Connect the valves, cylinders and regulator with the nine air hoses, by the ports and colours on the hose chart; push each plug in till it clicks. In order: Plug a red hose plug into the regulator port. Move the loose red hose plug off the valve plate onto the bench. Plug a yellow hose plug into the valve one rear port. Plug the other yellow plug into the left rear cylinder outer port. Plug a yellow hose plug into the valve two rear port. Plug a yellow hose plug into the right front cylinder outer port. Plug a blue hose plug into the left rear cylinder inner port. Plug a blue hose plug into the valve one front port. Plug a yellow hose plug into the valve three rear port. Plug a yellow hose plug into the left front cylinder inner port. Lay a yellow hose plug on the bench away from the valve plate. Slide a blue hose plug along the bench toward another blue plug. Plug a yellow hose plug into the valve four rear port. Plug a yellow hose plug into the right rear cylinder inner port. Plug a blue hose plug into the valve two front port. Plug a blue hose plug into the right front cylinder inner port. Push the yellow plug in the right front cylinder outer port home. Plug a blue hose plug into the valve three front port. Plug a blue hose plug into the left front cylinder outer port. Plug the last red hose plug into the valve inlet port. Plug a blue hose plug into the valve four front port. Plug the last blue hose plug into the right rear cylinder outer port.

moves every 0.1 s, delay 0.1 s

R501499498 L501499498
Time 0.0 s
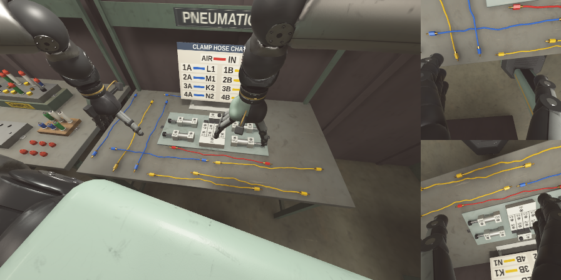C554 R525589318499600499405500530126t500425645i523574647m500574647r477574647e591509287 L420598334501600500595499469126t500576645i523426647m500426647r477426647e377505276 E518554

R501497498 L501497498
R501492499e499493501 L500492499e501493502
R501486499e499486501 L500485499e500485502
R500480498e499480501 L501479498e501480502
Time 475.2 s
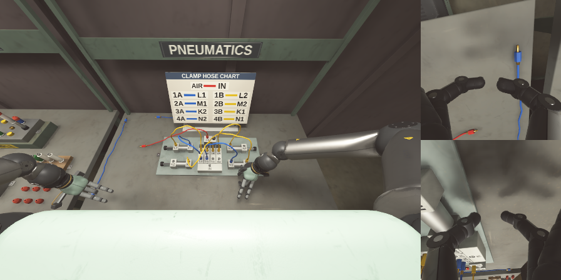C557 R543693309467594498497497400029t500476645i523601631m500522646r477603629e621573296 L356677289499600500403499523015t500517629i523398629m500484631r477398630e356552236 E500557

R537477499t500502500m500498500e529483473
R546473503500501500500t500509498i500500499m500488497r500497503
R543476509500502500500t500501500i500502498m500499501r500501500
R537478520501503500500i500504496
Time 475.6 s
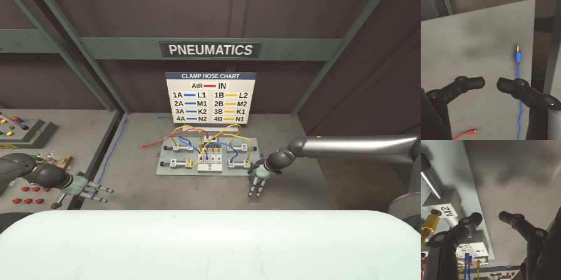C557 R558684311467594498496497400019t500480644i523599632m500517645r477602630e631567287 L356676289499600501403499523015t500517629i523398629m500484631r477398630e356551236 E500557

R531482529500504500500i500504496r500501499
R516489533
R502494534500501500500i500504496m500501500
R493497530i500504496
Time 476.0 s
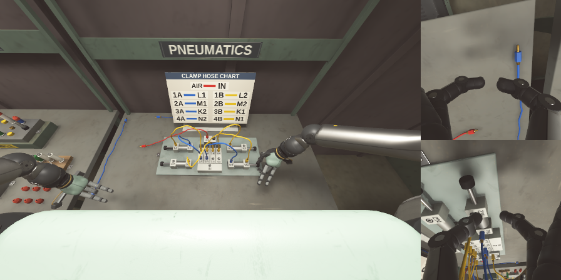C557 R567678324467594500492497400025t500478645i523599633m500521647r477602630e635562282 L356677289499600500403499523015t500517629i523398629m500484631r477398630e356552236 E500557

R488498524i500504496
R484499514e485501520
R482501505
R481501501i500504496
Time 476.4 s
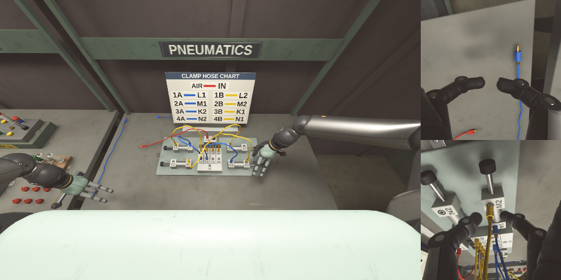C557 R562678332467594500492497400025t500478645i523598633m500521647r477601630e629562290 L356677289499600500403499523015t500517629i523398629m500484631r477398630e356552236 E500557

R481501501
R488501500
hold
Ri500504496
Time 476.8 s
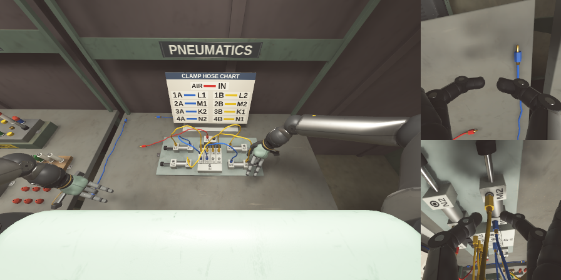C557 R555679333467594500492497400025t500478645i523598633m500521647r477601630e625564294 L356677289499600500403499523015t500517629i523398629m500484631r477398630e357552236 E500557

hold
hold
R501505499i500507494
R501511499
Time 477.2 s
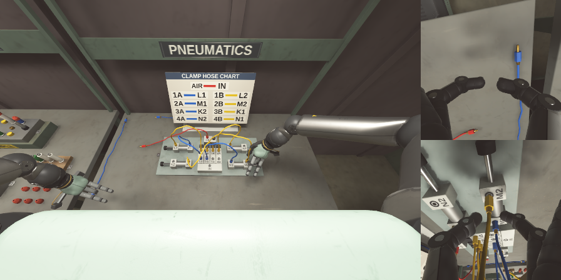C557 R555679333467594500492497400025t500478645i523598633m500521647r477601630e625564294 L356677289499600500403499523015t500517629i523398629m500484631r477398630e356552236 E500557

R501514499i500504496
R502513500i500501499
R502508499
R501502499i500503497
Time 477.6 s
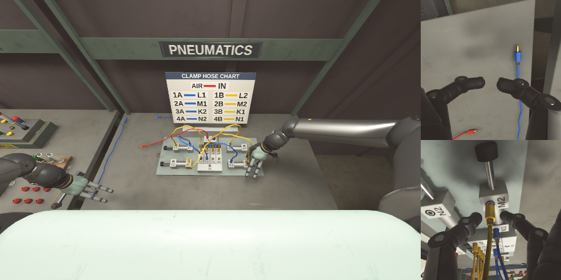C557 R556685333467594500492497400025t500478645i523601631m500521647r477601630e624567295 L356677289499600500403499523015t500517629i523398629m500484631r477398630e356552236 E500557

Ri500503497
hold
Rt500501500i500502498m500498500
Rt500505500m500495500
Ri500502498m500495500
Rt500505500m500494500
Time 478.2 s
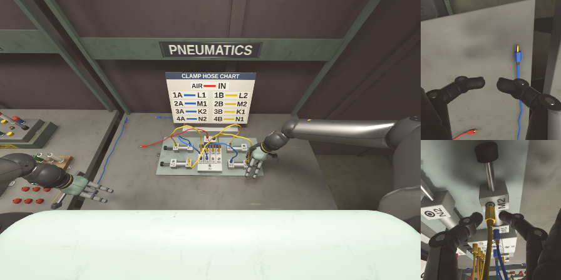C557 R556685333467594500492497400019t500481645i523600631m500518647r477601630e623567295 L356677289499600500403499523015t500517629i523398629m500484631r477398630e356552236 E500557

Rt500505500m500494500
Rt500505500m500495500
Rt500501500m500498499
Rt500511495i500501499m500482491r500499500
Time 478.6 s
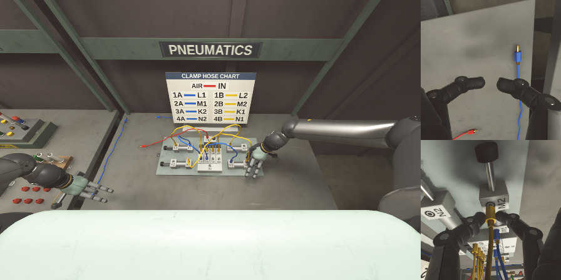C557 R556685333467594500492497400012t500484645i523600631m500514647r477601630e623567295 L356677289499600500403499523015t500517629i523398629m500484631r477398630e356552236 E500557

Rt500520490i500498502m500468481r500496503
Rt500524487i500495504m500464477r500494505
Rt500524487i500493505m500464477r500494504
Rt500525486i500493505m500462476r500496503
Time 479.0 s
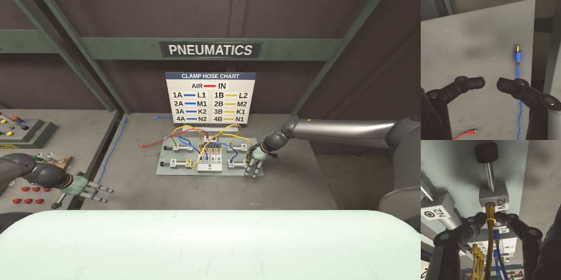C557 R556685333467594500492497400008t500486644i523596635m500512646r477594637e623567295 L356677289499600500403499523015t500517629i523398629m500484631r477398630e356552236 E500557

Rt500526486i500493505m500462475r500497502
Ri500493504m500461474
Ri500494504
Rr500501499
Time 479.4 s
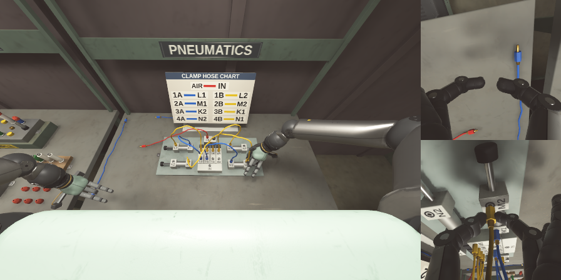C557 R556685333467594500492497400008t500486644i523587641m500512646r477587641e623567295 L356677289499600500403499523015t500517629i523398629m500484631r477398630e356552236 E500557

R501498499i500496502
Ri500498501m500462475
hold
Ri500498501
hold
R501500499
R501503499
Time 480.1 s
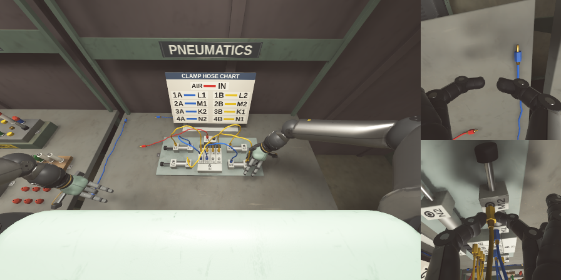C557 R556685333467594500492497400008t500486644i523582643m500512646r477584643e623567295 L356677289499600500403499523015t500517629i523398629m500484631r477398630e356552236 E500557

R501506499
R501508498
R502509498
R502512498
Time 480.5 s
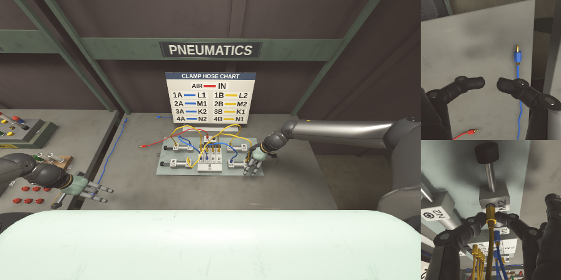C557 R556686333467594500492498400008t500486644i523582644m500512646r477584643e623568296 L356677289499600501403499523015t500517629i523398629m500484631r477398630e357552236 E500557

R502512498t500526486i500498500m500460474
Rt500527485m500459472
R502507498i500498501m500458471
Rt500527484i500498501m500458470
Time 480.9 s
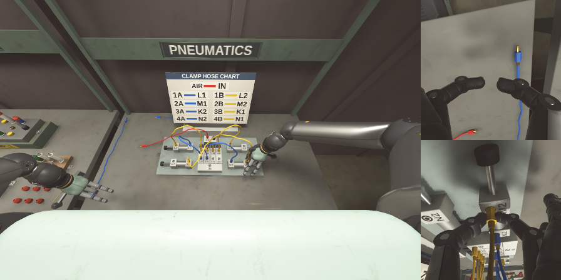C557 R556688334466594500492498400007t500487643i523580644m500512645r477584643e623569296 L357677289499600501403499523015t500517629i523398629m500484631r477398630e357552237 E500557

hold
Rt500528484m500457470
Rm500456469
R502505498t500515493m500475488r500502499
R502503498t500499500m500499500r500501500
R501502498m500500501
Rm500500499
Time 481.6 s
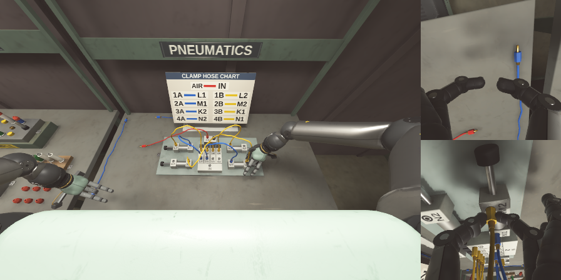C557 R556687333467594500492497400010t500486643i523578645m500514646r477585643e623569296 L357677289499600500403499523015t500517629i523398629m500484631r477398630e357552236 E500557

R501498498t500499500m500499500r500499500
R502492498t500499500i500502499m500500499r500501500
R503486498t500495500i500506497m500505500r500503498
R505483498t500490501i500514493m500509500r500511493
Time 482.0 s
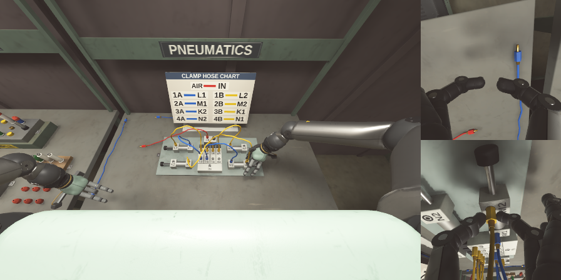C557 R556686333467594500492497400013t500484644i523578645m500515646r477584643e623568295 L356677289499600500403499523015t500517629i523398629m500484631r477398630e356551236 E500557

R512482498i500514492r500511492
R520483499t500495501i500513491m500504500r500513490e511486491
R528487498i500509493m500501500e513487487
R534492496i500509493r500508493e514490484
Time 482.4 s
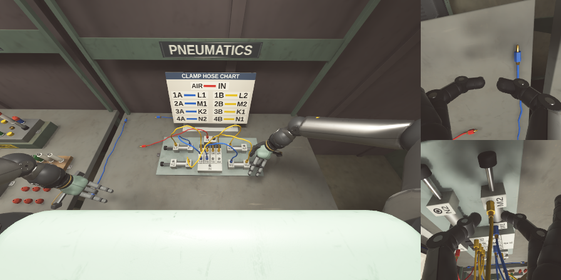C557 R561679333467594500492498400029t500476644i523593637m500523646r477594636e628563292 L356677289499600500403499523015t500517629i523398629m500484631r477398630e357552236 E500557

R532496484i500506495r500507494
R520498467i500504497r500504496
R510499454r500504496
R504500449r500502498
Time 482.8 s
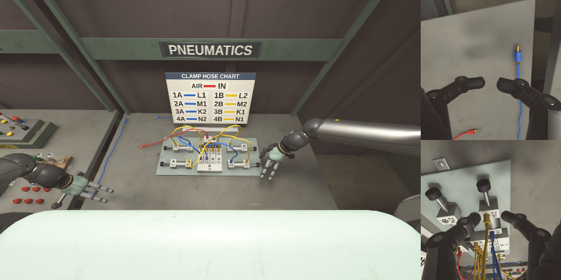C557 R572677326467594500492497400029t500476645i523601630m500523646r477601631e635560282 L356677289499600500403499523015t500517629i523398629m500484631r477398630e356552236 E500557

R500500460
R500500481
hold
hold
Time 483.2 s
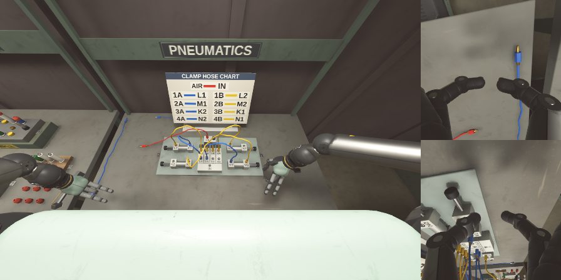C557 R573677311467594501492498400029t500476645i523603629m500523646r477603629e640560272 L356677289499600501403499523015t500517629i523398629m500484631r477398630e356552237 E500557

hold
hold
hold
R500500497
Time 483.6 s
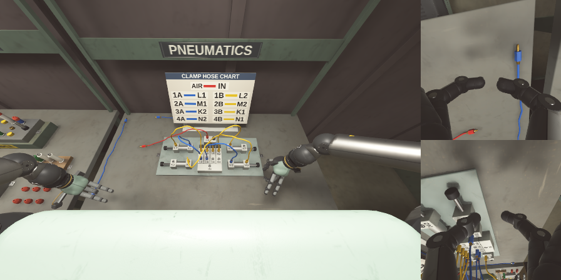C557 R573677311467594500492497400029t500476645i523603629m500523646r477603629e640560272 L356677289499600500403499523015t500517629i523398629m500484631r477398630e356552236 E500557

hold
hold
hold
R500499492494510503500 L497502499499499500500
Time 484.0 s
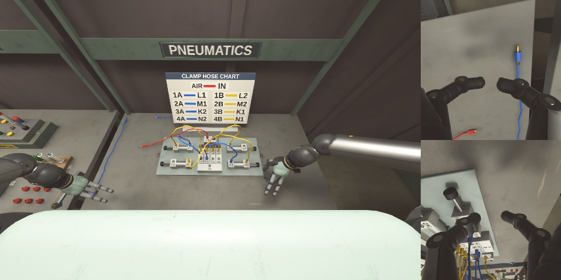C557 R573677310467594500492497400029t500476645i523603629m500523646r477603629e640560272 L356677289499600500403499523015t500517629i523398629m500484631r477398630e356552236 E500557

R500498484487521506500 L493505499499497499500
R500497482484525506500 L491506499500497499500
R500497482484525506500 L491506499500497499500
R500498482483525505500 L491507499500497499500
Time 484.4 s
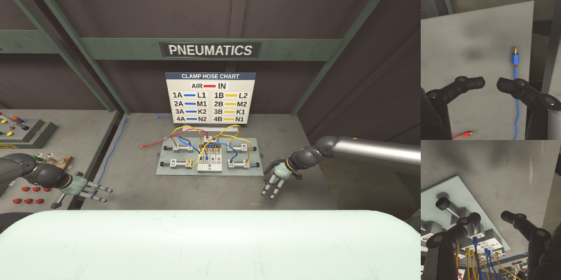C557 R573676305461592495468481407029t500476645i523603629m500523646r477603629e642561269 L354679289500600500402501520015t500517629i523398629m500484631r477398630e356553238 E500557

R500498482482524505500 L492507499500496499500
R499497482482523504500 L492506499500496499500
R499497482481523503500e502498495 L491506500500497499500
R496497483480523503500e501498498 L491506499500497499500
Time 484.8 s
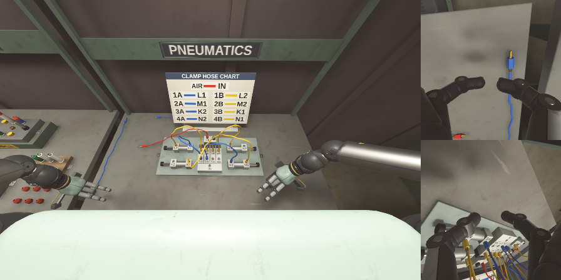C557 R572675298452587488440457433029t500476645i523603629m500523646r477603629e643561264 L350682289502600499401502515015t500517629i523398629m500484631r477398630e357555240 E500557

R494497486480522503500 L491506499500497499500
R492497488480521502500 L491506499500497499500
R489496489479521502500 L491506500500496500500
R487496490478521501500 L492507500500496500500
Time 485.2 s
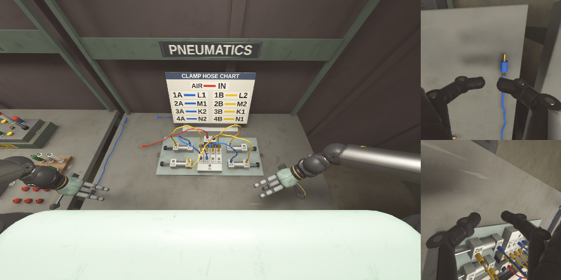C557 R570674292443580480425440472029t500476645i523603629m500523646r477603629e643561264 L346685289504600499401504511015t500517629i523398629m500484631r477398630e357557242 E500557

R486496491477520500500 L492507499500497499500
R485496491477519500500 L491506499500497499500
R486496491477519500500 L492505499500497499500
R486496491476518499500 L496503499
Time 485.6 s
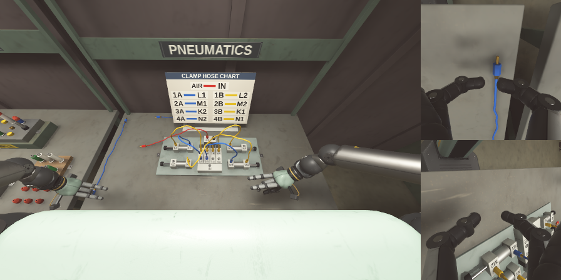C557 R563672288436572473423438517029t500476645i523603629m500523646r477603629e642563266 L342688289505600499400505505015t500517629i523398629m500484631r477398630e357559244 E500557

R486496491475518498500
R487496491475517498500
R487496492477515498500
R492498494486509499500
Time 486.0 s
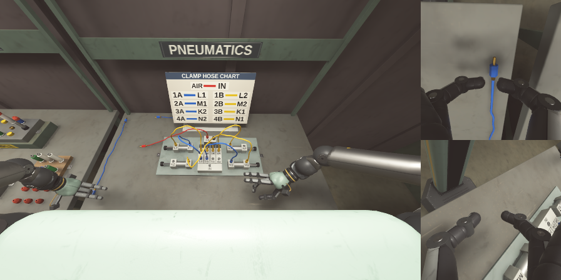C557 R557670284430563466432454557029t500476645i523603629m500523646r477603629e641567268 L341689289506600499400506504015t500517629i523398629m500484631r477398630e358560245 E500557

R498499497
R501499499500501500500e500497502
hold
hold
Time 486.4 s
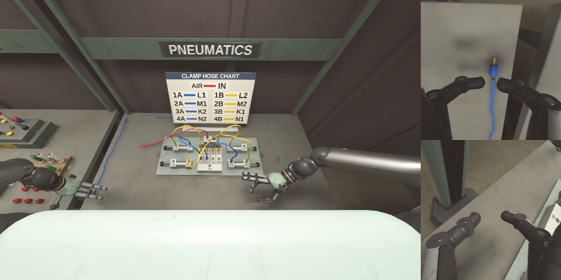C557 R555669282428559465437463568029t500476645i523603629m500523646r477603629e640567269 L341689289506600499400506504015t500517629i523398629m500484631r477398630e358560245 E500557

hold
L501499499
L502499499 B500502500
L504499499 B500504500
R500500499 L505500499 B500505500
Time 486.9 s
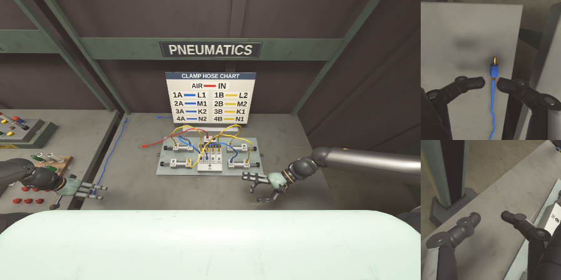C557 R554669283428559465437463568029t500476645i523603629m500523646r477603629e640567269 L341689289506600499400506504015t500517629i523398629m500484631r477398630e357560245 E500557

L505500499 B500506500
L507499499 B500507500
L509499499 B500508500
L510499499 B500509500
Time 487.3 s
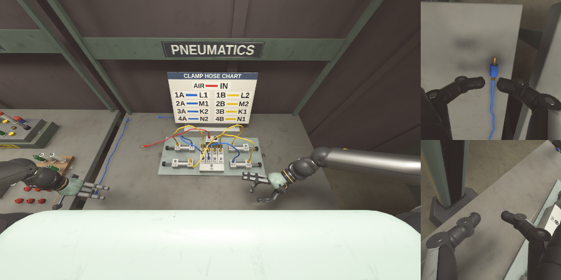C557 R555669283428559465437463568029t500476645i523603629m500523646r477603629e641567269 L344689289506600499400506504015t500517629i523398629m500484631r477398630e358560244 E500557

L511499499 B499510500
L511499499 B499512500
L512499499 B500513500
L514500499 B500514500
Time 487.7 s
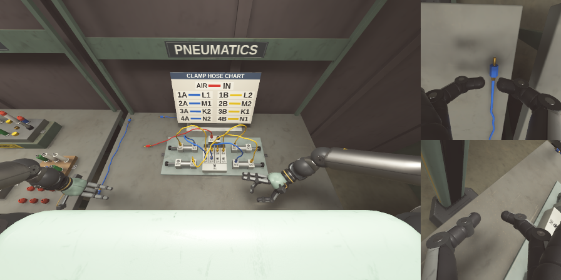C557 R554669283428559465437463568029t500476645i523603629m500523646r477603629e641567269 L348689289506600499400506504015t500517629i523398629m500484631r477398630e358559244 E500557

L514500500 B500514500
L515499500 B500514500
L516499499 B500515500
L516499498 B499516500
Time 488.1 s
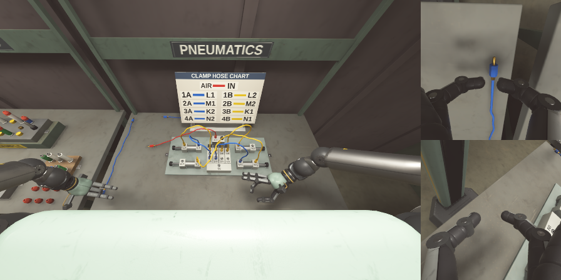C557 R555669283428559465437463568029t500476645i523603629m500523646r477603629e641567269 L355689289506600499400506504015t500517629i523398629m500484631r477398630e358559243 E500557

L517499499 B499517500
L516499499 B500516500
L517499499 B500517500
L517499499 B500517500
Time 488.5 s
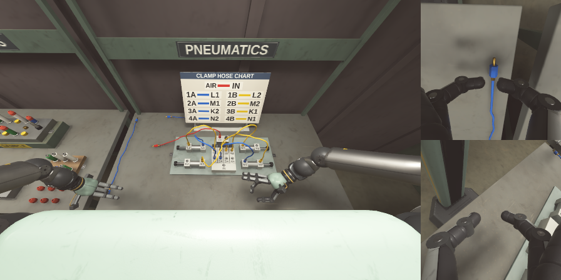C557 R555669283428560465437463568029t500476645i523603629m500523646r477603629e641567270 L362689290506600499400506504015t500517629i523398629m500484631r477398630e358559243 E500557

L517500500 B500517500
L517499499 B500517500
L517499499 B499516500
L516499499 B499516500
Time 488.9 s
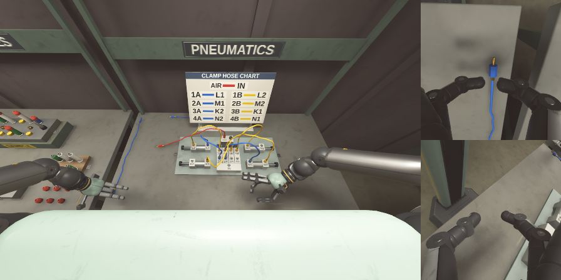C557 R555669283428559465437463568029t500476645i523603629m500523646r477603629e641567269 L369689289506600499400506503015t500517629i523398629m500484631r477398630e358559243 E500557

L516499499 B499516500
L516499500 B500516499
L515499500 B500515500
L514499500 B500514500
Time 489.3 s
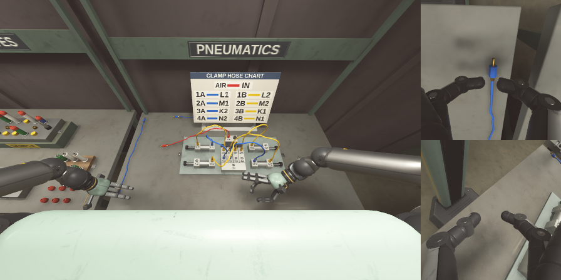C557 R555669283428559465437463568029t500476645i523603629m500523646r477603629e641567270 L376689290506600499400506503015t500517629i523398629m500484631r477398630e358560244 E500557

L513499499 B500513500
L513499499 B500512500
L511499499 B499511500
L511499499 B499510500
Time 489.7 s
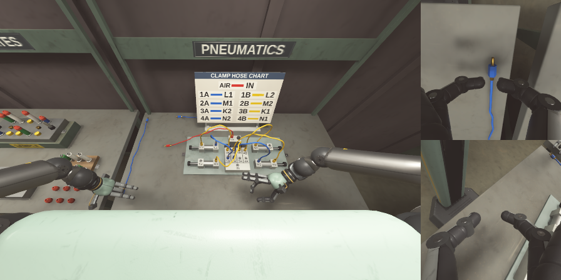C557 R555669283428559465437463568029t500476645i523603629m500523646r477603629e641567269 L381689290506600499400506503015t500517629i523398629m500484631r477398630e358560245 E500557

L510499499 B500509500
L508499499 B500508500
L507500499 B500507500
L506500499 B500506500
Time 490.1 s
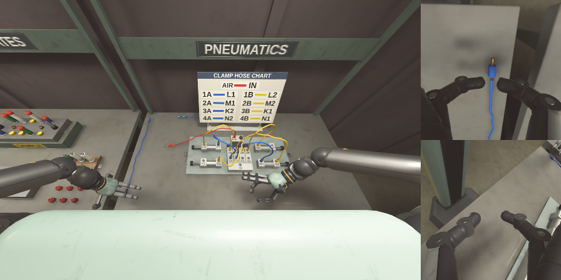C557 R555669283428559465437463568029t500476645i523603629m500523646r477603629e641567269 L385689290506600499400506503015t500517629i523398629m500484631r477398630e358561246 E500557

L504499499 B500504500
L503499499 B500503500
hold
hold
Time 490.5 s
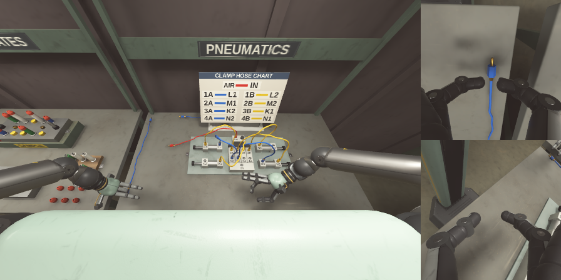C557 R555669283428559465437463568029t500476645i523603629m500523646r477603629e640567269 L386689290506600499400506503015t500517629i523398629m500484631r477398630e358562246 E500557

L501499499
hold
hold
hold
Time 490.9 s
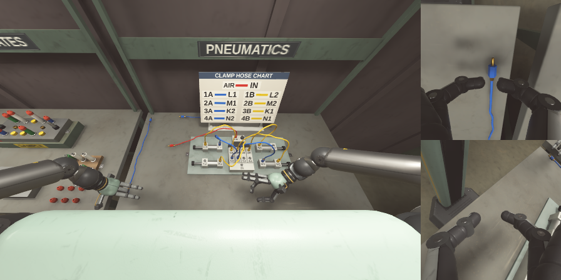C557 R554669283428559465437463568029t500476645i523603629m500523646r477603629e640567269 L386689290506600499400506503015t500517629i523398629m500484631r477398630e358562246 E500557

L501516495501498500500
L502532492501496499500
L502529493501497499500
L500518497500498500500
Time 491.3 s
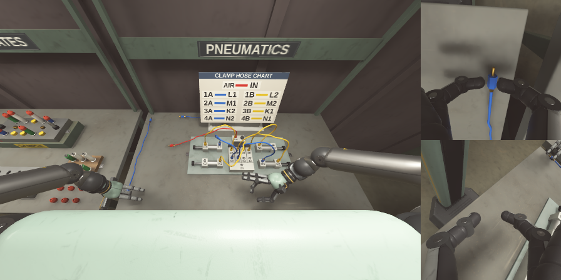C557 R554669283428559465437463568029t500476645i523603629m500523646r477603629e640567269 L387698288507600500400507500015t500517629i523398629m500484631r477398630e359565248 E500557

L500512498
L501511499
L501507499
hold
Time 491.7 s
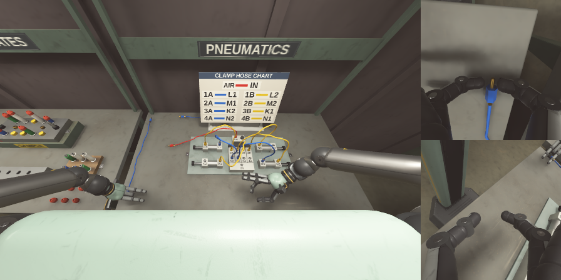C557 R554669283428559465437463568029t500476645i523603629m500523646r477603629e640567269 L387703288507600500400507499015t500517629i523398629m500484631r477398630e360570250 E500557

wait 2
Lt500497500m500503500
Lt500495500m500505500
Lm500505500
Lt500496500m500505500
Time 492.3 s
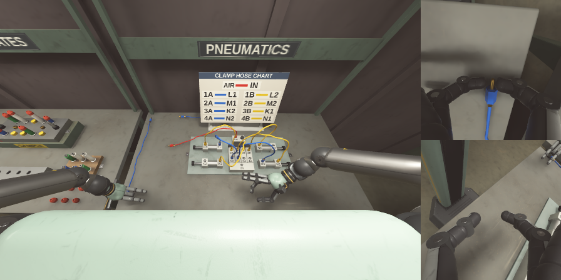C557 R554669283428559465437463568029t500476645i523603629m500523646r477603629e640567269 L387704288507600500400507499009t500514629i523398629m500488631r477398630e360570251 E500557

Lt500496500m500505500
Lm500505500
Lt500501500m500501500
Lt500494495i500502502m500511492r500501501
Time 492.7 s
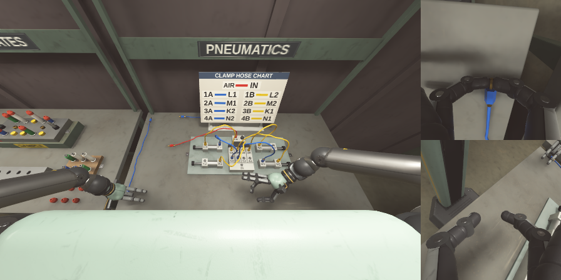C557 R554669283428559465437463568029t500476645i523603629m500523646r477603629e640567269 L387704288507600500400507499002t500511629i523398629m500491631r477398630e360570251 E500557

L500500499t500487490i500504504m500521483r500504504
Lt500482486i500506505m500527476r500507506
L501494499t500484488i500506505m500524480r500507506
L502483499t500483489i500506505m500526480r500507505
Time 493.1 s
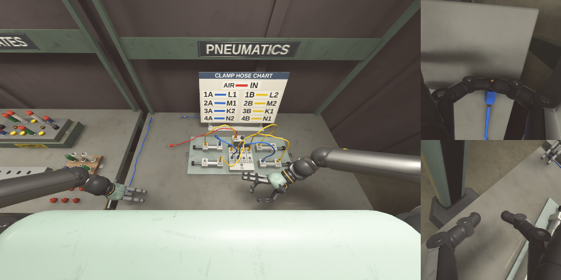C557 R554669283428559465437463568029t500476645i523603629m500523646r477603629e640567269 L387703288507600500400507499000t500510627i523403634m500494629r477402634e360570251 E500557

L510478498501502500500t500485490i500507505m500525481r500506505
L523480495502505499500t500487491i500507505m500522484
L537485494503508498500t500489493i500504503m500519487r500504503
L547491494503510498500t500488492i500503502m500519486r500502501
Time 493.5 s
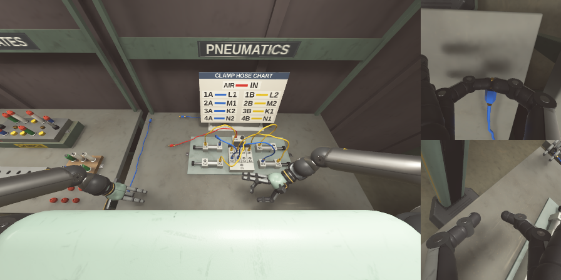C557 R555669283428559465437463568029t500476645i523603629m500523646r477603629e640567269 L394695287508600501400508504000t500510628i523410639m500494630r477409639e359566248 E500557

L552495493503511498500i500501500m500520485r500500499
L553496493503511498500t500487491i500499499m500521484r500498499
L553496492503511498500i500501500
L553496492503511498500i500503502m500522483e509518518
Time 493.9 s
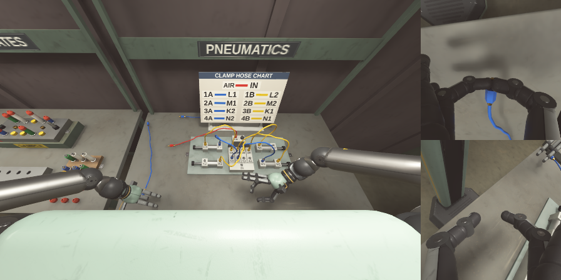C557 R554669283428559465437463568029t500476645i523603629m500523646r477603629e640567269 L416693284511599504403510520000t500510628i523411640m500494630r477413641e360570251 E500557

L551497492504510498500t500486490i500504502m500522482r500497498e512520520
L551497493504510498500t500485490i500504502m500523482
L553496492504511498500t500485489m500524481r500499499
L551496493504511499500i500504502m500524480
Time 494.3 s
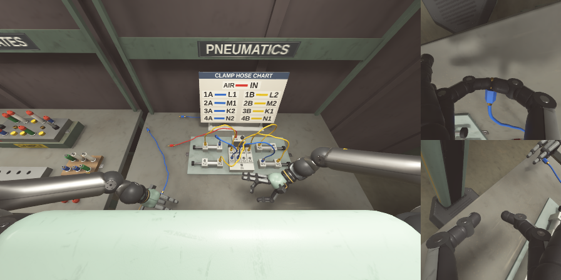C557 R554669283428559465437463568029t500476645i523603629m500523646r477603629e640567269 L439692282514599507407511535000t500510628i523416642m500494630r477409639e365579259 E500557

L552497493504511499500
L553497493504511499500t500484488i500504502m500525478r500499499
R495500497 L553496492504511498500
R486501494 L552496492504511498500t500483487i500503501m500526477e536528526
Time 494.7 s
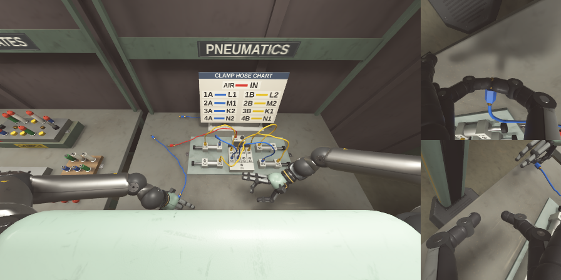C557 R554669283428559465437463568029t500476645i523603629m500523646r477603629e640567269 L462691279517598510414510551000t500510628i523419644m500494630r477414642e374592268 E500557

R480501492 L551496493505510499500
R478501491 L551496494505510499500
R478502491 L551497493504510499500
R478502491 L553496493504511499500e553526519
